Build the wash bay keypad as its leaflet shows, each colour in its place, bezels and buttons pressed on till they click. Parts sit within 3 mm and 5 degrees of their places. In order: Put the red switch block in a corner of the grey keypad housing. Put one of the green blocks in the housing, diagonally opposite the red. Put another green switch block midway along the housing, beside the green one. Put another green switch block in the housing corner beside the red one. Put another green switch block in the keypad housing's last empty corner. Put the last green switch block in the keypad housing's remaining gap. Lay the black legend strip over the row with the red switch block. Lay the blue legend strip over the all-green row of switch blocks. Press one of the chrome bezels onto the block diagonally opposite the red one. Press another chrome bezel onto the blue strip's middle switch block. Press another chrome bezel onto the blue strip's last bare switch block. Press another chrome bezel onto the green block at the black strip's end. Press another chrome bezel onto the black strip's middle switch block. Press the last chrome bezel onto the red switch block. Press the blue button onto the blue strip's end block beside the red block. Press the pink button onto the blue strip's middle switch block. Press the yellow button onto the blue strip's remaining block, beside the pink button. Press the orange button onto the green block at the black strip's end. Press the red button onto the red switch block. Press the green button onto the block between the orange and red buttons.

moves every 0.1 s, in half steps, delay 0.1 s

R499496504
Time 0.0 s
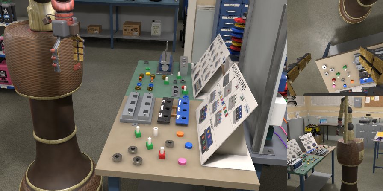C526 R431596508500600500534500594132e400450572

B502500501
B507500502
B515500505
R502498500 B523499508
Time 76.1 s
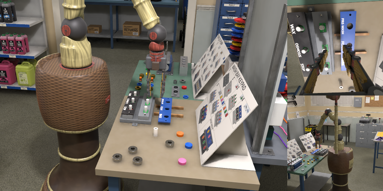C526 R516644558502600500599498489045e457492588

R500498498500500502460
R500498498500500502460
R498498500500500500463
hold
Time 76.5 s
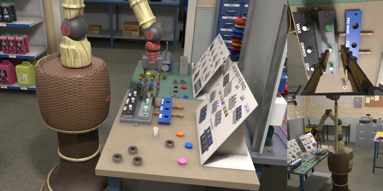C526 R513645558501600500599499489029e456492588

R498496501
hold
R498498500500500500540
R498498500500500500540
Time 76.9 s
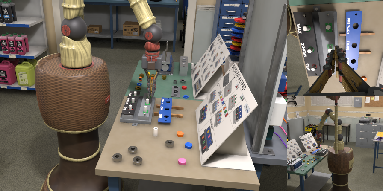C526 R513644558501600500599499489000e456492588

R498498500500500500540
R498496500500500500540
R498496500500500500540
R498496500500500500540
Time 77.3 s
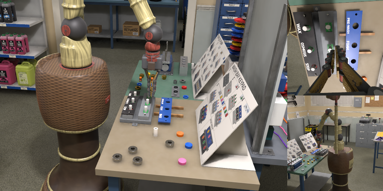C526 R513645558501600500599499489002e456492588

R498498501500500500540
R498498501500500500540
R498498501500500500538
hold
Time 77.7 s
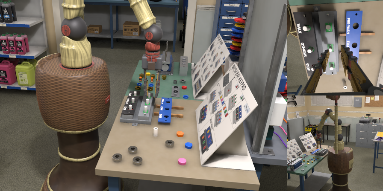C526 R513645558500600500599500489039e456492588

hold
hold
hold
hold
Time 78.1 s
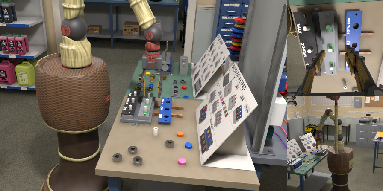C526 R513645558500600500599500489064e456492588

hold
hold
R524502496
R551510492
R575522490
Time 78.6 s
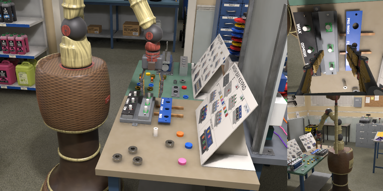C526 R514645558501600500599499489068e457492587

R579530491
R562532493
R538528497
R513516499
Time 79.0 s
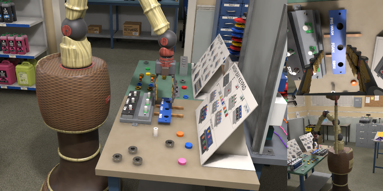C526 R529651556499600500599501489068e469500584

R500504500
hold
hold
R500498500
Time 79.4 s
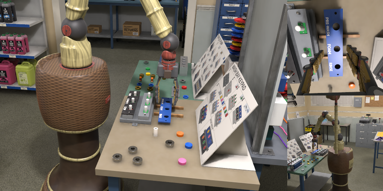C526 R531653556500600500599500489068e472502583

R500510500
R498530500
R496546499
R498546500
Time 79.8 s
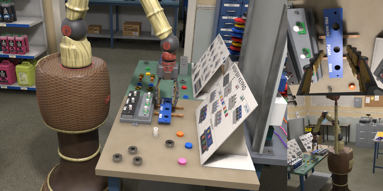C526 R531656556500600500599500489068e473503583

R498532500500500500460
R496516499500500500460
R498502500500500500460
hold
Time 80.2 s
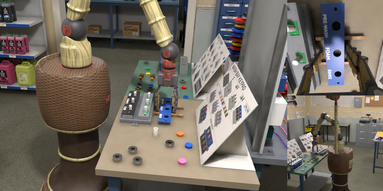C526 R531664556500600500599500489068e477508581

R498496501500500500460
R498498500500500500460
R498498500500500500490
R498498500500500500490
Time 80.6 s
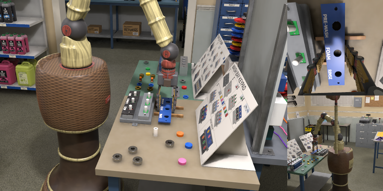C526 R531663556500600500599500489055e477508581

R498498500500500500490
hold
hold
R498480501
R498460501
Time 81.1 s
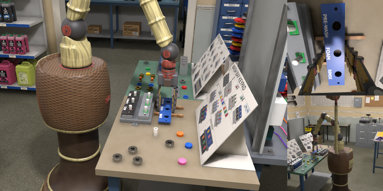C526 R531663556500600500599500489055e477508581

R494428500
R481412501
R449420506
R417446512500498500500
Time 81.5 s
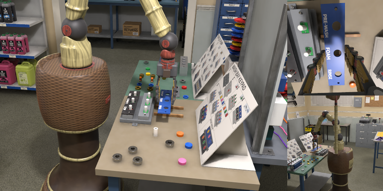C526 R529650556500600500599500489055e470501584

R396472513
R400488512
R430512509501500502500
R464528505
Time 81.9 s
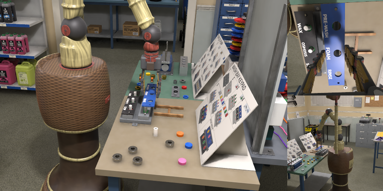C526 R512645558501600500599499490055e456492588

R487524501
R496510499
R498496500
hold
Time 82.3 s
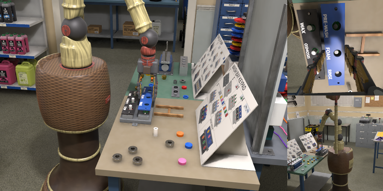C526 R508650559500600501599500490055e457493586

hold
hold
hold
R498502500
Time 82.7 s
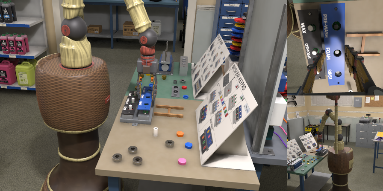C526 R507649559500600500599500490055e456493587

R498508500
R498514500
R498518500
R498520500
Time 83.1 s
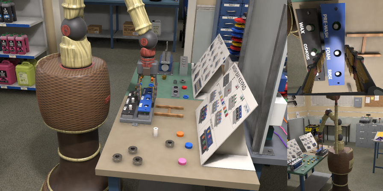C526 R507652559500600500599500490055e458494586

R498518500
R498516500
R498520500
R500520502
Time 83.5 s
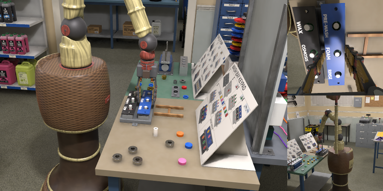C526 R507655559500600500599500490055e460496584

hold
hold
R500502502500500500510
R500502502500500500505
hold
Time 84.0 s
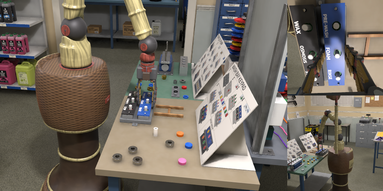C526 R507657559500600500599500490055e461498584

hold
hold
hold
hold
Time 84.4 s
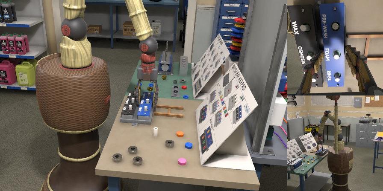C526 R508658559500600500599500490065e462498584

R498496500
hold
hold
R498480500
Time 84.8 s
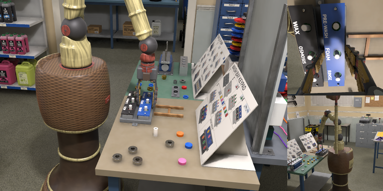C526 R507658559500600500599500490060e462498584

R499460498500498500487
R503438486500496500500
R508434469500490500500
R520450435500480500500
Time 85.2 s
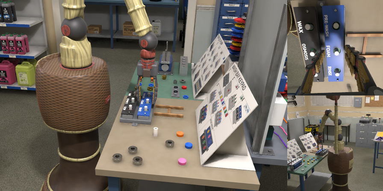C526 R507651558500600500600500491060e458494585

R529476408500472500500
R533496393500468500500
R533502391500466500500
R531502392498466500500
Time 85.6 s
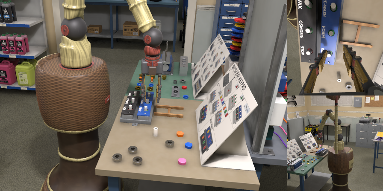C526 R513645542500600501600500508047e458495579

R531502394498466500500
R531504394498466500500
R533508395498466500500
R534510395496466499500
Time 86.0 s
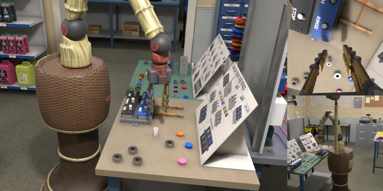C526 R519646520499600502595500532047e464502567

R534512397496466499500
R531512401496466499500
R529512408499468498500
R523508425499476498500
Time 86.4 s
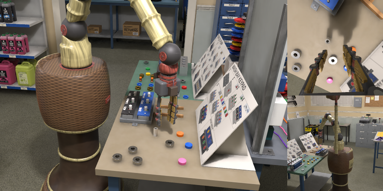C526 R526649499499600501585500553047e470512555

R515504448499482498500
R506500475
hold
hold
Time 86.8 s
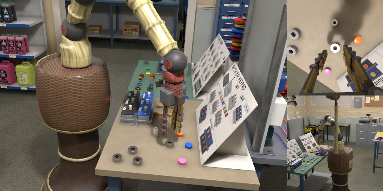C526 R530651487500600501577499564047e472519548

R499496504498500500500
hold
R500510502
R500534502
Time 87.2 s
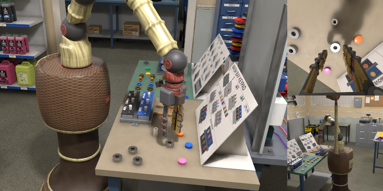C526 R530651487500600500577500564047e472519548

R501552502
R501554502
R501536502498500500460
R497518505498500500460
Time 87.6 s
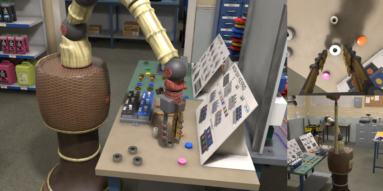C526 R531660487500600501577500564047e475524546

R497500503498500500460
hold
R500496502
R500498502500500500460
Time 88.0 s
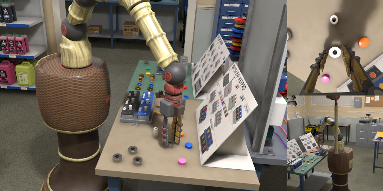C526 R531663487500600500577500564041e475525546

R500498502
hold
hold
hold
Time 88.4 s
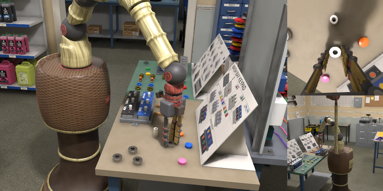C526 R531663487500600500577500564034e475525545

hold
R498482501
R499462504
R497432512
R493418529
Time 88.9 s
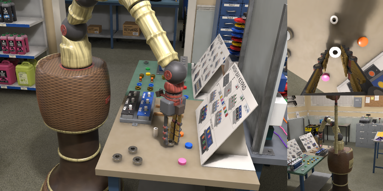C526 R531660487500600500577500564034e475523546

R485428558500498500500
R480452588
R477472608502496500500
R477476610502496500500
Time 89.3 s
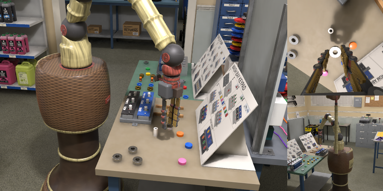C526 R529648495500600499576500565034e470512555

R475480609502496500500
R475480607
R475484609502496500500
R474486611
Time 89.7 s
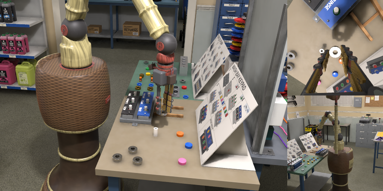C526 R524644519501600499574500567034e465502568

R474488611501496502500
R477488610501496502500
R477492610502496500500
R475494609502496500500
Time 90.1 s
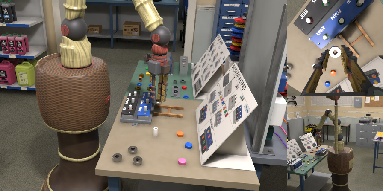C526 R519642541500600499573501569034e460495580

R475492609
R475492609502496500500
R476496605
R476502595502496500500
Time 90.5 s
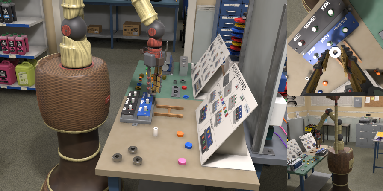C526 R515641560500600499571501570034e454490591

R484516566
R491526535
R497524512
hold
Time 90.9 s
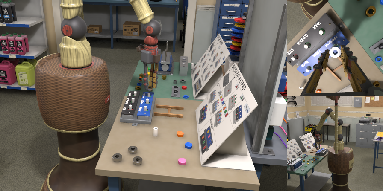C526 R511644577499600499570501572034e454490597

hold
R496494499500500498500
R496496499
hold
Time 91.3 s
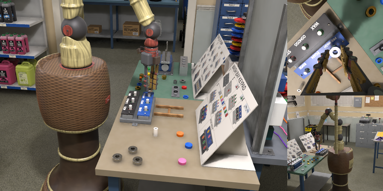C526 R511645577500600500570501572034e454490596

hold
hold
R498500500
R498504500
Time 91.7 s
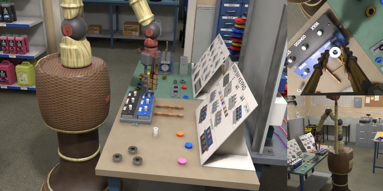C526 R511645577500600500570500572034e454490596

R498510501
R498512500
R498518500
R498522500
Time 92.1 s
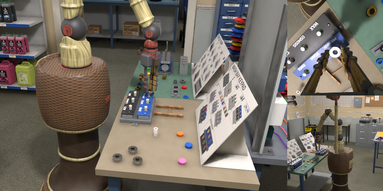C526 R511647577500600500570501572034e456491596

R498528500
R498526500
R498514500
R498512500
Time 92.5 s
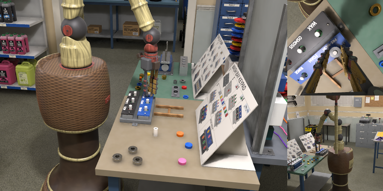C526 R511652577500600500570500572034e459494595

R498514501
R498516501
hold
hold
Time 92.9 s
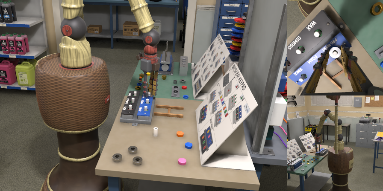C526 R511654577500600500570500572034e461495594

hold
R498500501
R498492501
hold
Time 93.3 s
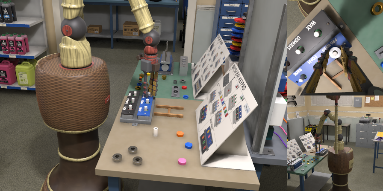C526 R511654577500600500570500572034e461495594

hold
hold
R498492501
R498490501
R500490502
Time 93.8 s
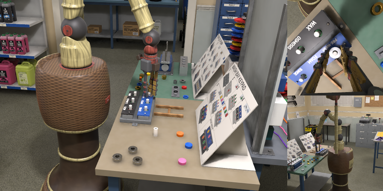C526 R511654577500600500570500572034e460495594

hold
R498496500
hold
hold
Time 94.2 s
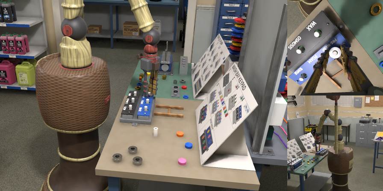C526 R511653577500600500570500572034e460494595

hold
hold
hold
R496496499
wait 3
R498484500
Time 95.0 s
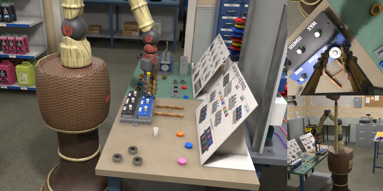C526 R511653577500600500570500572034e459494595

R498472500
R498466500
R498472500
R498482500
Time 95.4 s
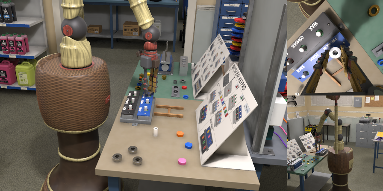C526 R511649577500600500570500572034e456492596

hold
hold
hold
hold
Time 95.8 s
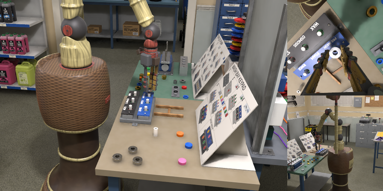C526 R511647577500600500570500572034e455491596

R498500500
R499504498
R499510498
R499514498
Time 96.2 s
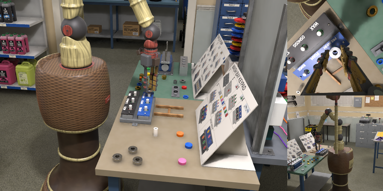C526 R511648577500600500570500572034e456491596

R498518500
R498520500
R498522500
R498520500
